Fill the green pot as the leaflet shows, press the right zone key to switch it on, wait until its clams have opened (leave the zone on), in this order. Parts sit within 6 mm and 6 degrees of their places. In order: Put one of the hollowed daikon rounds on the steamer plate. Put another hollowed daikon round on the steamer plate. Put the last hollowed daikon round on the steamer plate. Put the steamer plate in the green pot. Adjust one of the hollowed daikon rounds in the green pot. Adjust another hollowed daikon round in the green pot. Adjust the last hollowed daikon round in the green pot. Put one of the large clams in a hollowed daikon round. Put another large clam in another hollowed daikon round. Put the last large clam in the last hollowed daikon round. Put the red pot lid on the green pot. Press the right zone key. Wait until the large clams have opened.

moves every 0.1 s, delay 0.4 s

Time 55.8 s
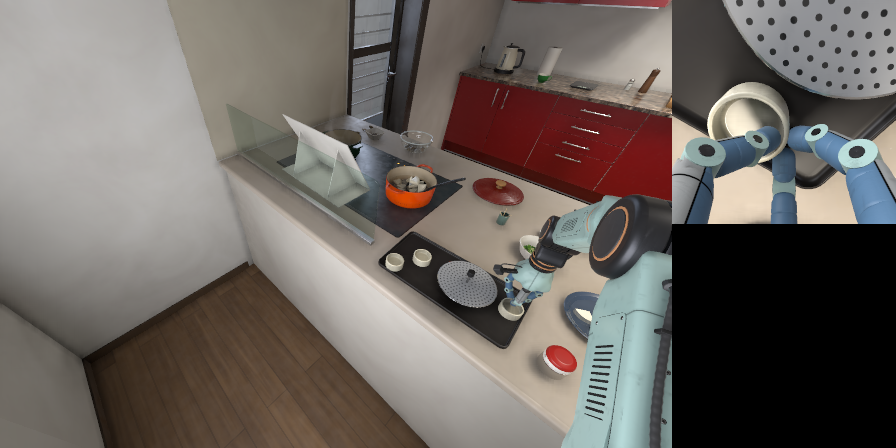C542 R629673364500600500561500579006t500488647i509506647m491505647e592558305

Rt500509495i490493494m509493494
Ri492494495
hold
R500498500t500509496
R499490500i493493496
R498480502
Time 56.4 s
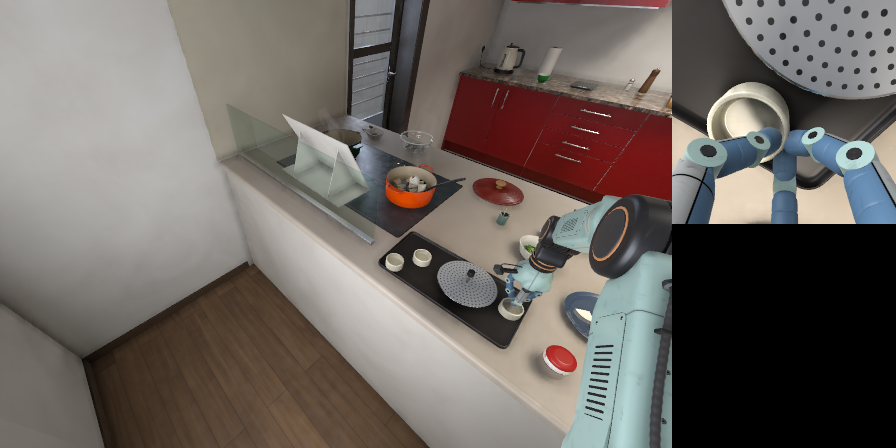C542 R629673364500600500561500579001t500490646i506505645m493505646e592558305

R492471509500499500500
R485467518
R477470527499498500500
R473475531499497500500
R477483527500498500500
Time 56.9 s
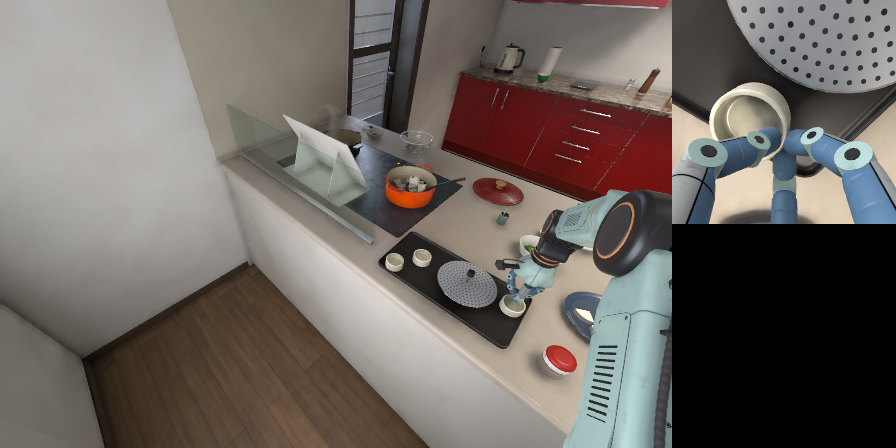C542 R628667365500600500561500579001t500489647i506504646m493504646e591556304

R484489518i494493495m507493495
R492495508
R498498502
hold
hold
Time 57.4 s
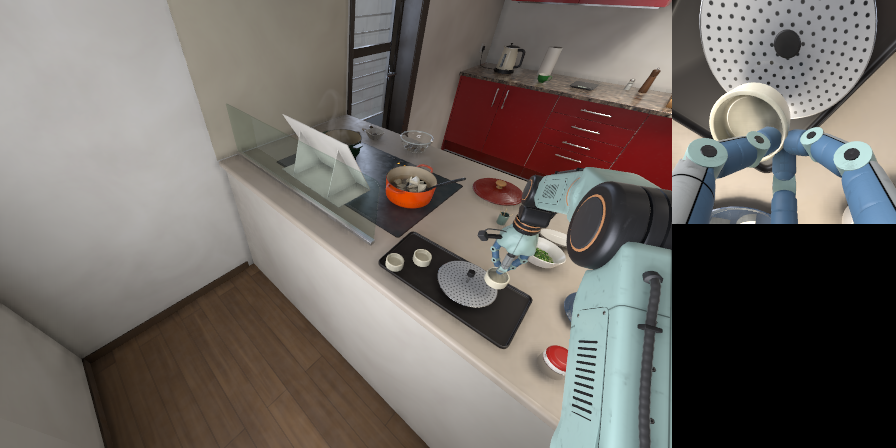C542 R617654377500600500558500581001t500489647i506504646m493504646e584555306

R500506498500499500500
R500513496
R500521497t500510495i495493496m507493495
R500525499
R500522500
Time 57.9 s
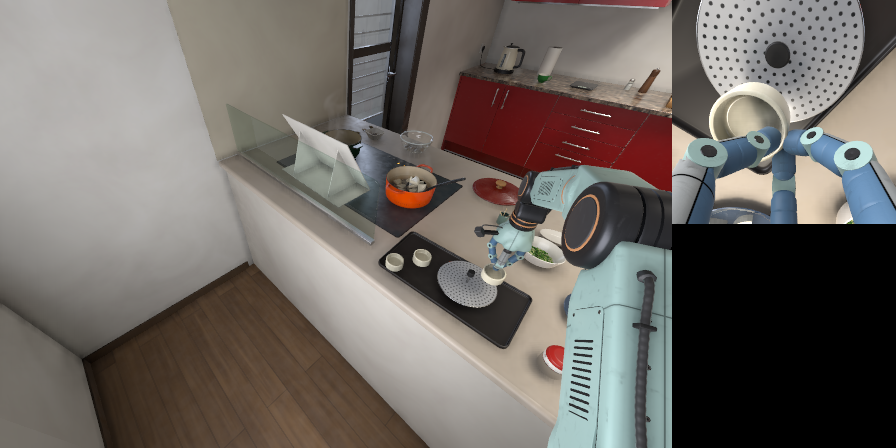C542 R615653380500600500558500581001t500489647i506504646m493504646e583555307

R500517500
R500513500
R500511500t500508496i497495497m505494496
R500506500t500503499i499498499m502498499
Rt500499500i501501500m499501500
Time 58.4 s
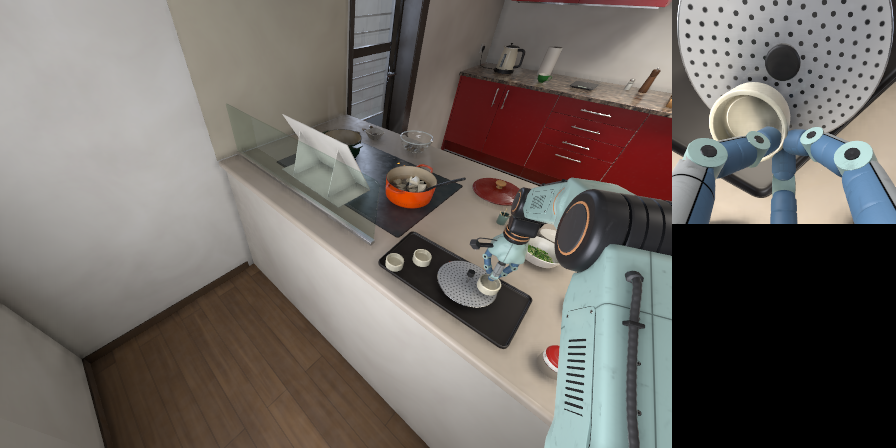C542 R615664379500600500558500582001t500489647i506504646m493504646e584559309

Rt500496500i503501500m497501500
Rt500495500i504502500m495502500
Rt500493500i508503500m493504500
Rt500493500
Rt500494501i505502501m496502501
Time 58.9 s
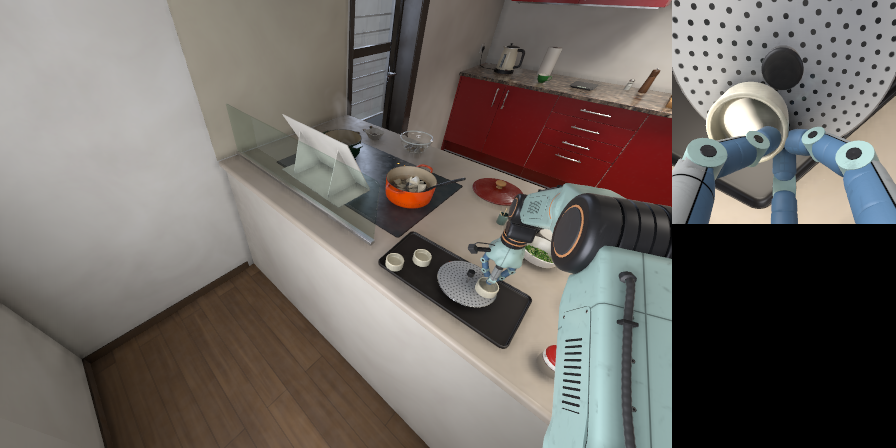C542 R615667379500600500558500582003t500488647i507505646m492505646e584561310

Rt500495501i502501501
hold
hold
R500492500t500499501
R500483500
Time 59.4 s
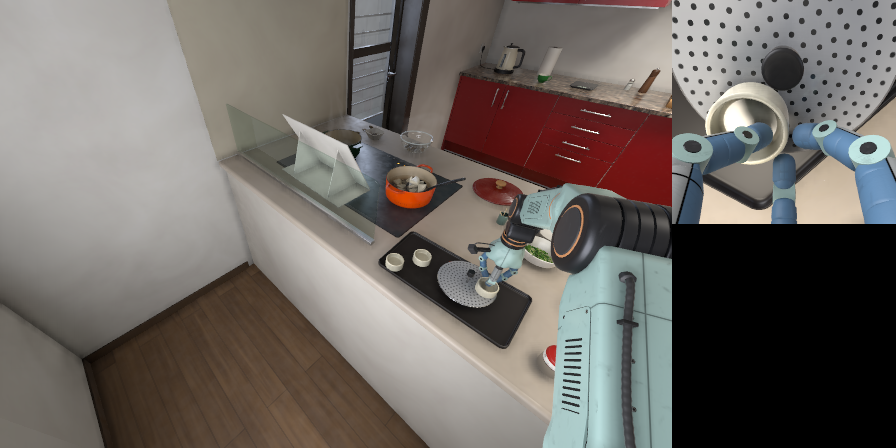C542 R615667379500600500558500582019t500481646i515508646m485508647e584561310

R499474501500501500500t500503500
R496468504500502500500t500500499i502502500m498502500
R489468510500505500500t500500499
R481474517500509500500
R471485525500513500500
R465496530500516500500
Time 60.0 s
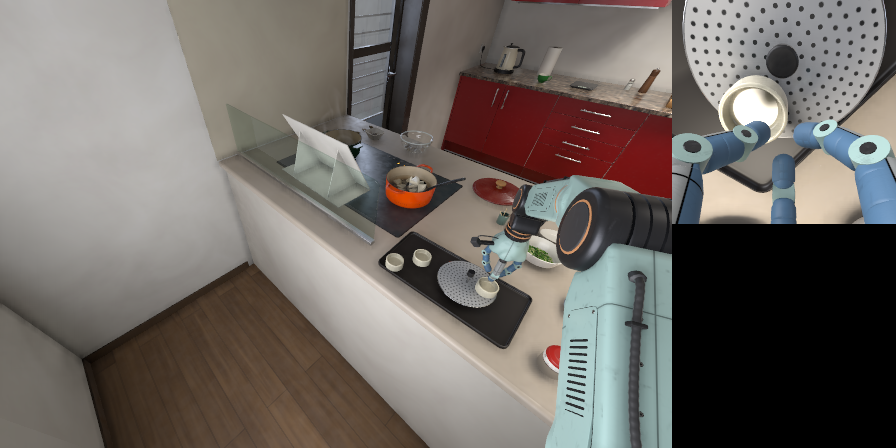C542 R615661379500600500558500581020t500480647i515508647m485508647e583558308

R462503533500517500500
R462508533500517500500
R464516531500517500500
R467524529500515500500
R472528524500513500500
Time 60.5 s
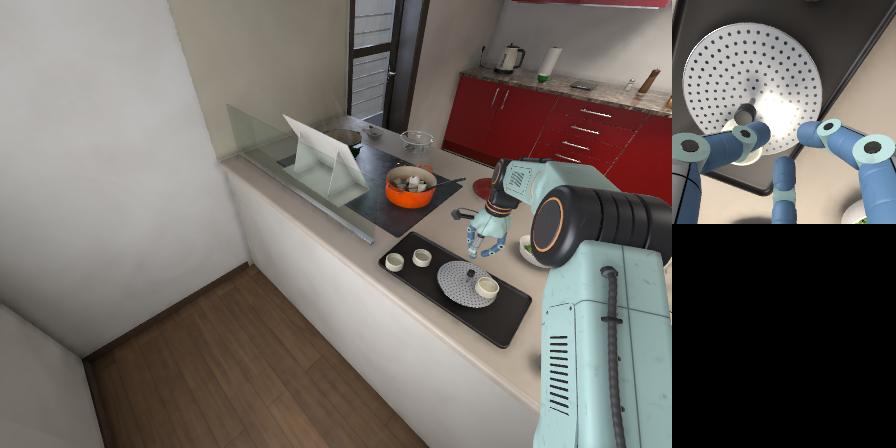C542 R601650391500600500575500566024t500480646i517510647m483510647e577559311

R478529519501510500500
R486522513501507500500
R492515508501504500500
R496508504
hold
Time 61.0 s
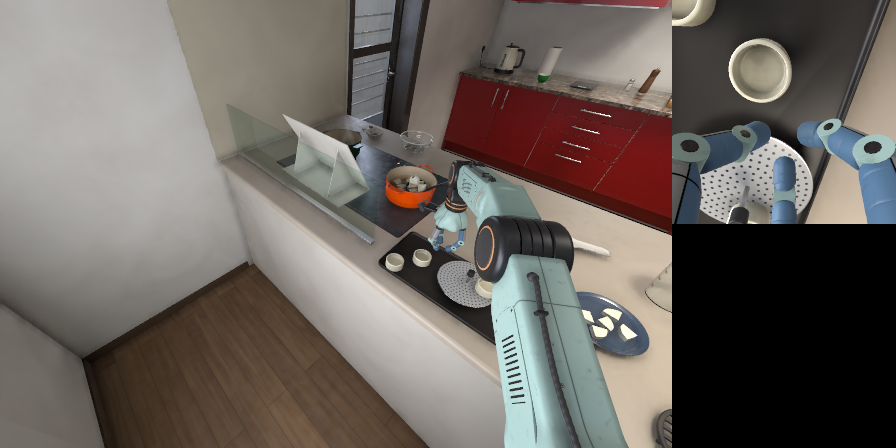C542 R583660406500600499590500543024t500480646i517510647m483510647e568579322

R500500500500500500500
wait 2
R499506500
R498513500
R499516499
R500513500t500504500i496497500m505497500
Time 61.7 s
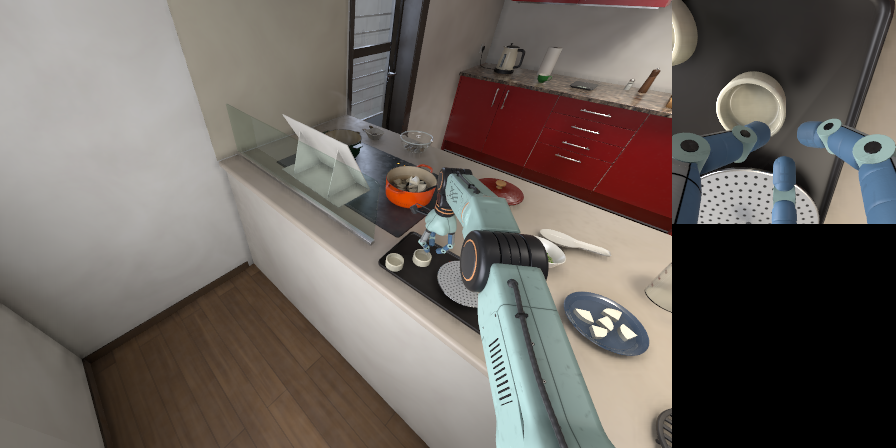C542 R579666409500600500592500538024t500480646i517510647m483510647e566589324

R500508500
Rt500504501i496497500m505497500
Rt500504501i495497500m505497500
Rt500505500i495497500m505497500
Rt500506500i495497500m505497500
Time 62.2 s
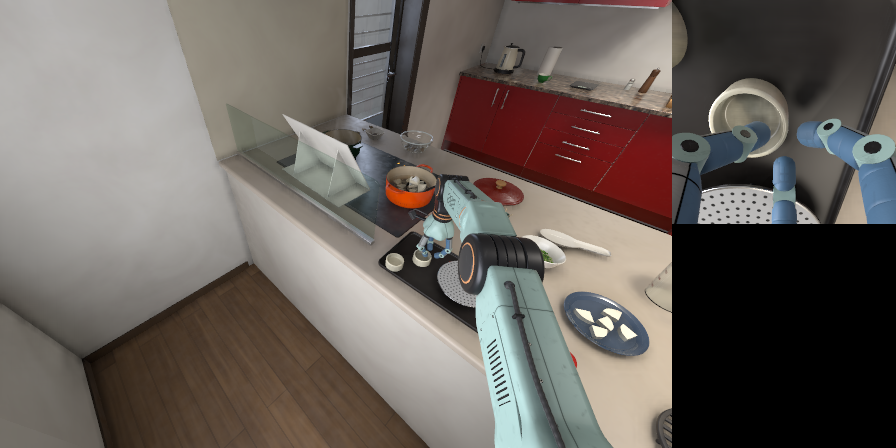C542 R579671409500600500592500538024t500480646i517510647m483510647e566591325

Rt500506499i495497499m505496499
Rt500501500i495497500m505496500
Rt500503498i496498498m504497498
Rt500506496i493495495m507495494
Rt500510495i490494493m511494492
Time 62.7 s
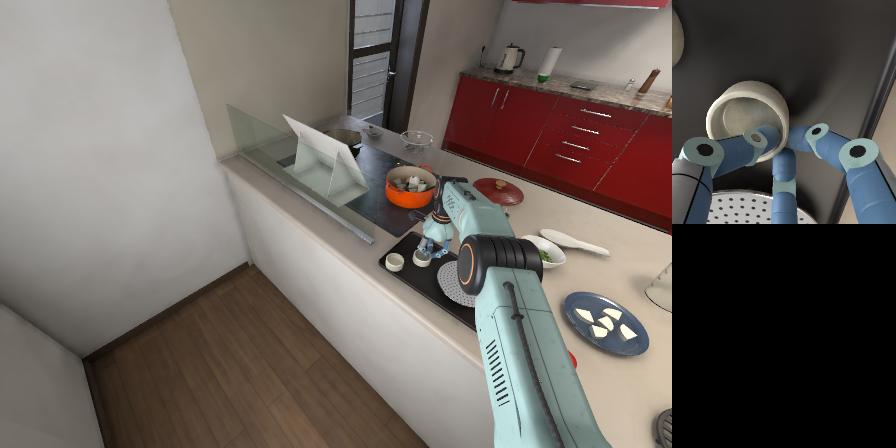C542 R579673409500600500592500538006t500488647i510505647m491506647e566591325

Ri491494494m510494493
hold
Ri492493495
R500498500m509493494
R500490500
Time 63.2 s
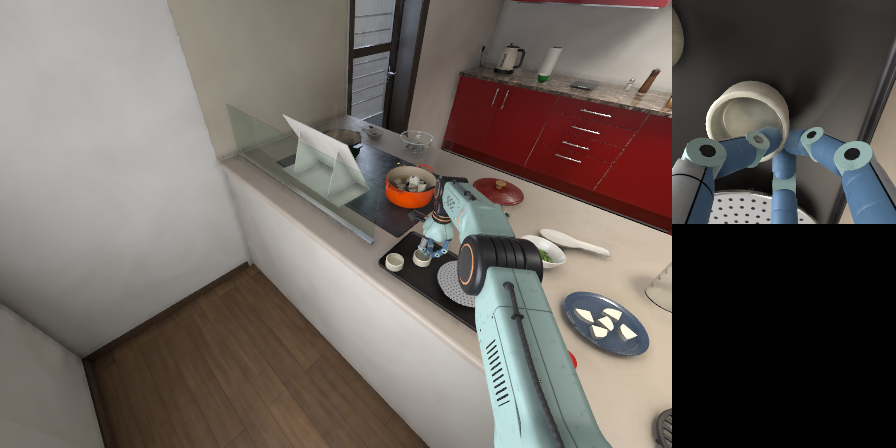C542 R579673409500600500592500538001t500489646i506504646m494504646e566592325

R502480499
R509469496
R519463492i492495494m510494494
R532464487500499500500
R542470482500498500500
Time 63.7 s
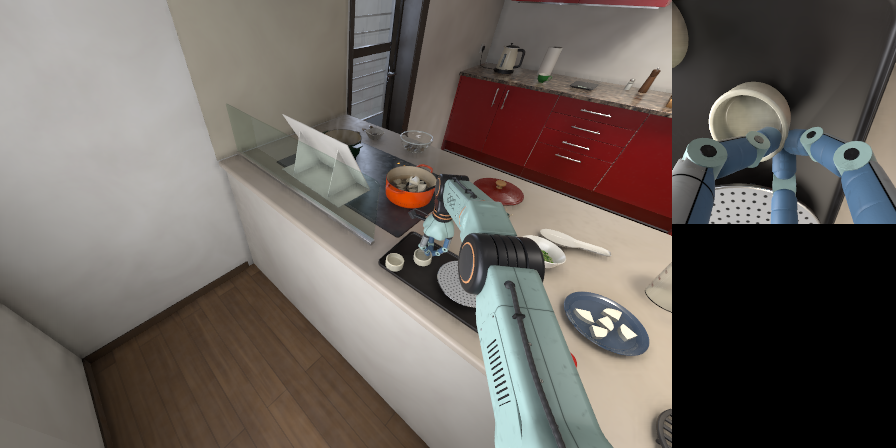C542 R579671409500600500592500538001t500489647i506504646m494504646e566590325

R546479480499498500500i491494494
R545488481499498500500
R534496485
R523499490500499500500
R512500495
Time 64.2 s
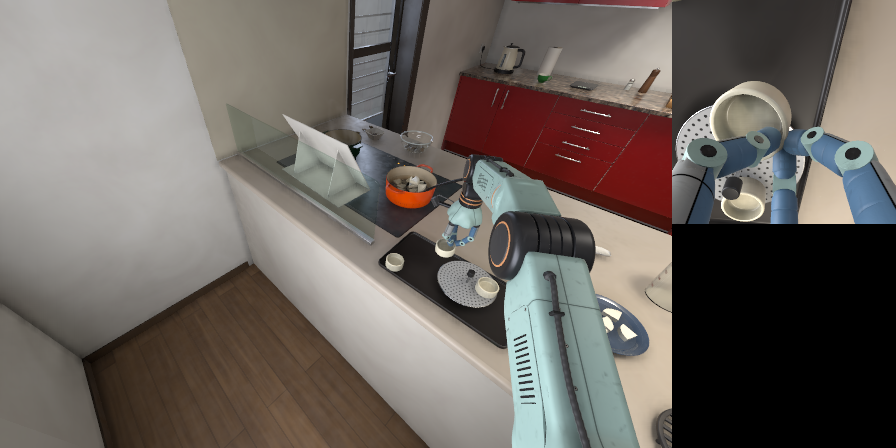C542 R594652402500600500592500540001t500489647i506504645m494504646e572575320

hold
hold
hold
R499507499
R499515498
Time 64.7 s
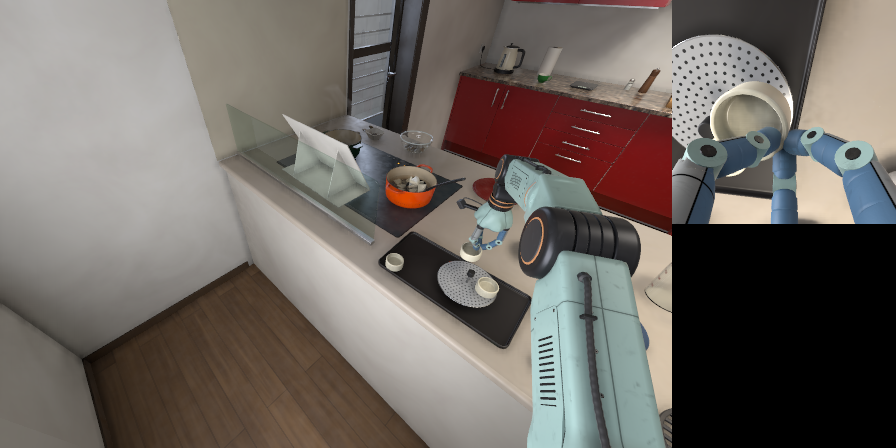C542 R608651396500600500591500542001t500489647i506504645m494504646e580571316

R499523498
R499527499
R499525500
R500519500
R500515500
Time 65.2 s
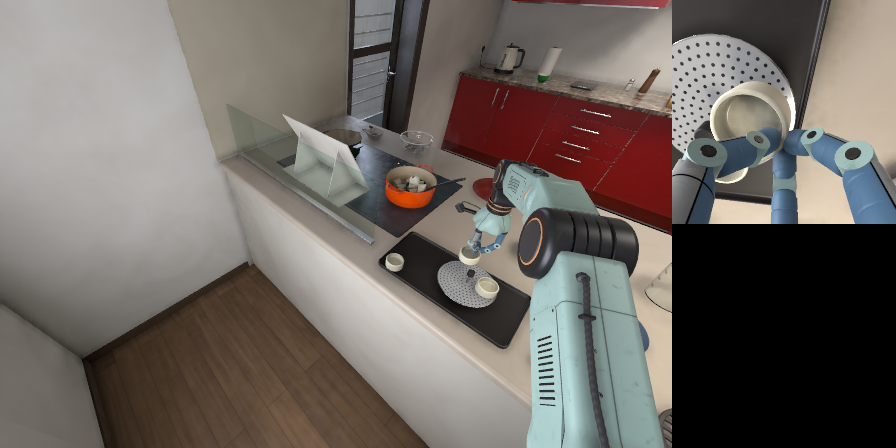C542 R608654396500600500591500542001t500489647i506504645m494504646e580571316

R500511500t500507497i493496496m507495495
R500506500t500502499i498499499m503498499
Rt500499500i501500500m499500500
Rt500496500i503501500m497501500
Rt500495500i504502500m496502500
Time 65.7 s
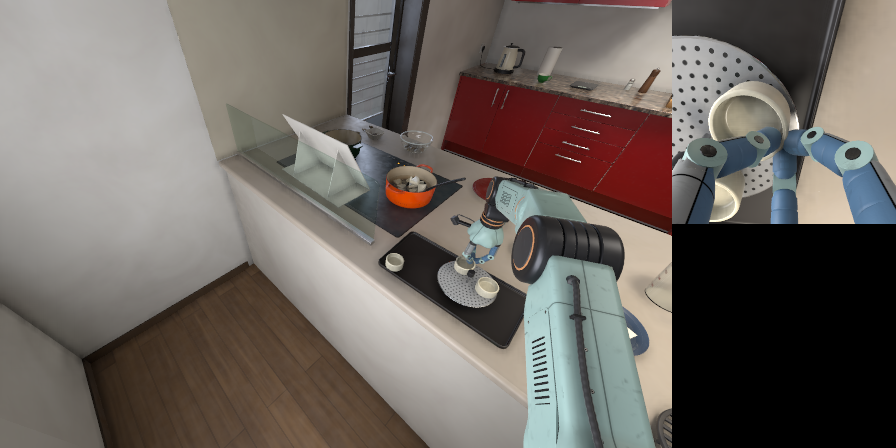C542 R608666396500600500591500542001t500489647i506504645m494504646e580576318

Rt500493500i506503500m491504500
Rt500493500
Rt500493501i504502501m495502501
Rm498501500
hold
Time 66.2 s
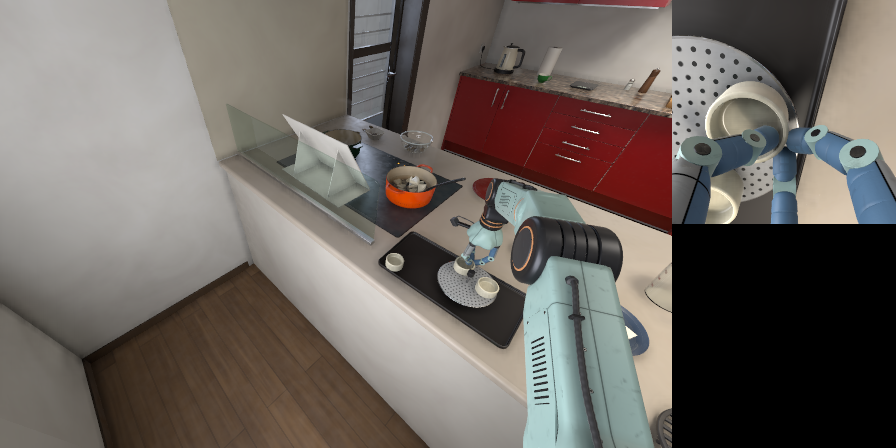C542 R608667396500600500591500542007t500486646i509506646m491506646e581577318

hold
R500492500i501500500
R499483500
R498472501500501500500t500503500
R494467501500503500500t500501500i503502500m497502500
R482473501500508500500
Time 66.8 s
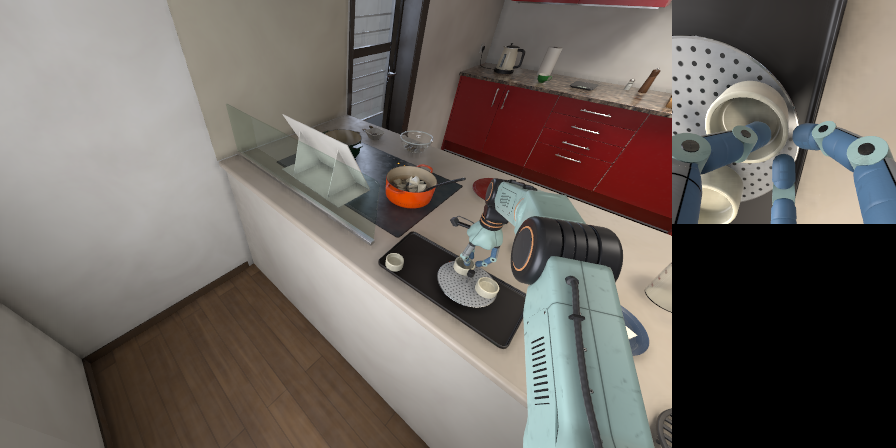C542 R608667396500600500591500542019t500480646i514508647m485508646e581577318

R469484501500514500500
R458499502500519500500
R452510502500522500500
R450515503500523500500
R450516503500523500500
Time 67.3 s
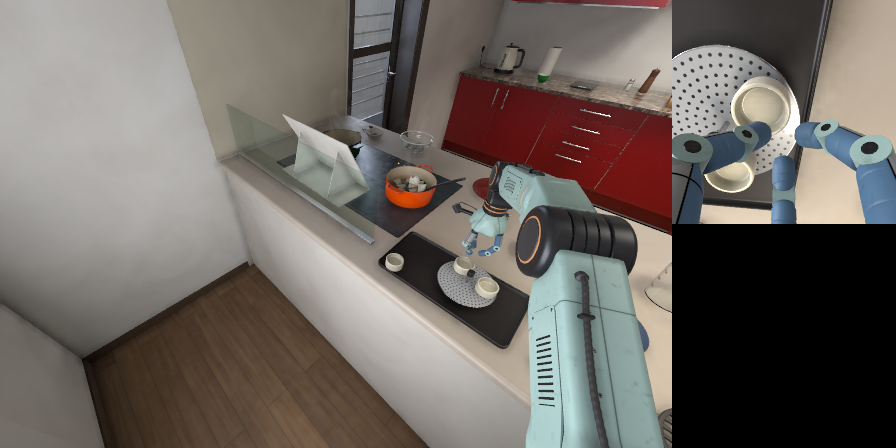C542 R604654396500600500593500536022t500480647i516509647m483510646e578569316

R450516502500523500500
R452515502500522500500
R457513502500519500500
R464511501500516500500
R474508501500512501500
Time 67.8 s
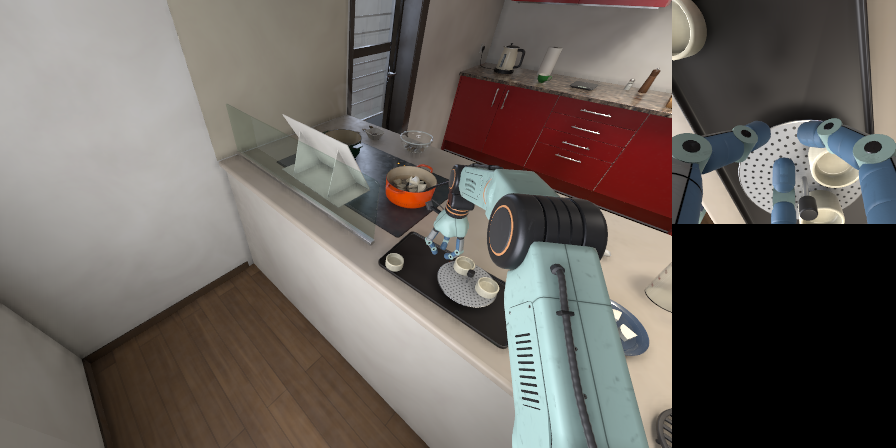C542 R579658397500600500600500497024t500480647i517510647m482510646e565565317

R484505501500508501500
R493502501
R498501500500501500500
R500500500
hold
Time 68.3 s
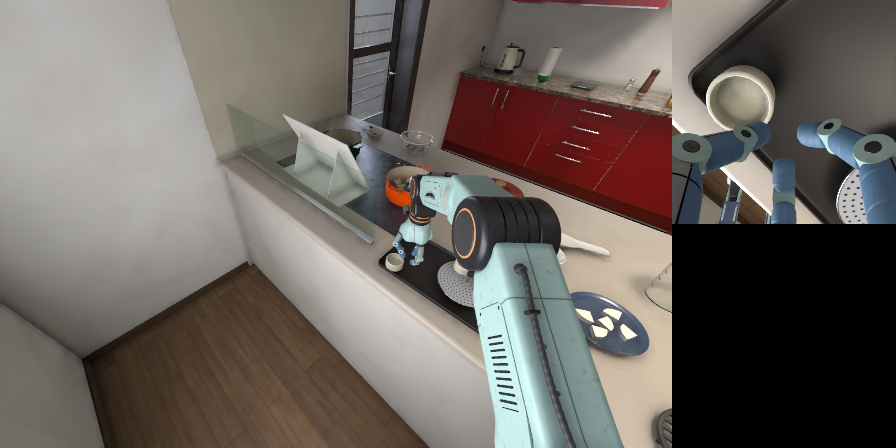C542 R557665398500600500593500464024t500480647i517510647m482510646e555567319

R500501500
R500507500
R499514501
R499517501
R500516500
R500509500
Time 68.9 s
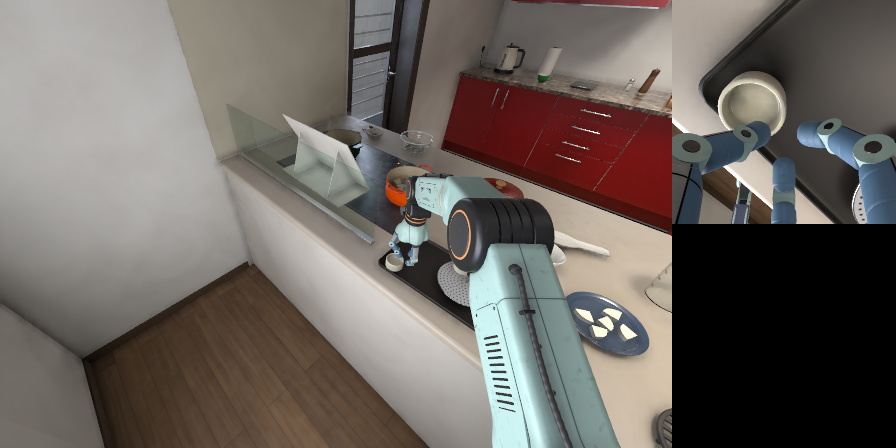C542 R555666398500600500592500461024t500480647i517510647m482510646e554568319

R500503500
hold
Rt500506500i496497500m504498500
hold
Rt500506500i496497500m504498500
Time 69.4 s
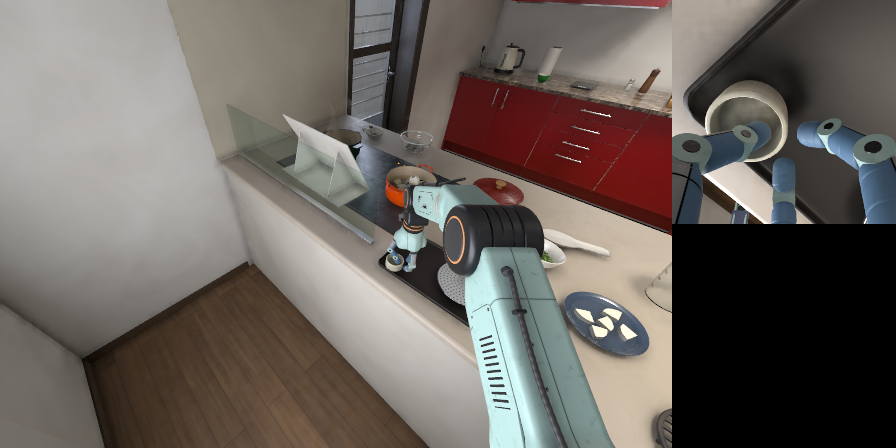C542 R555673398500600500592500461024t500480647i517510647m482510646e554572321

Rt500506500i495498500m504498500
Rt500506500i495498500m504498500
Rt500506500i495498500m504498500
Rt500506500i495497500m504497500
Rt500500499i500499499m504497500
Rt500502499i498498499m501499500
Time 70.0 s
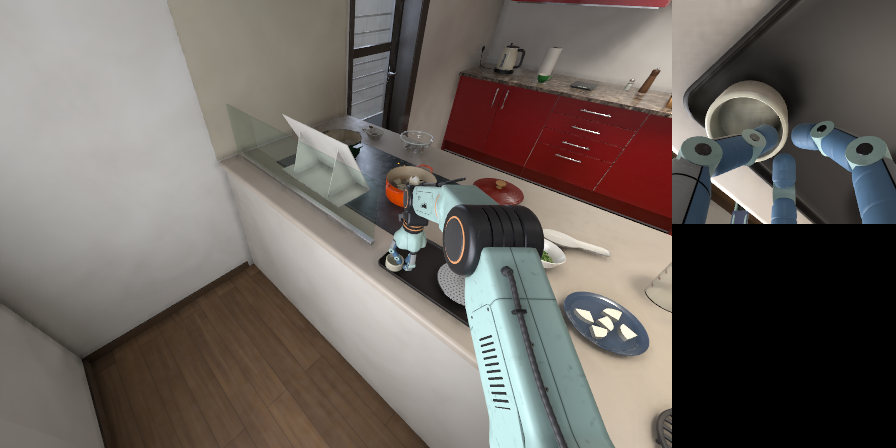C542 R555673398500600500592500461013t500487647i513507647m486508646e554572321

Rt500506496i494496496m504497497
Rt500511496i490494495m507496495
Rt500512494i489492493m510494493
hold
Rt500510495i493491495m507493495
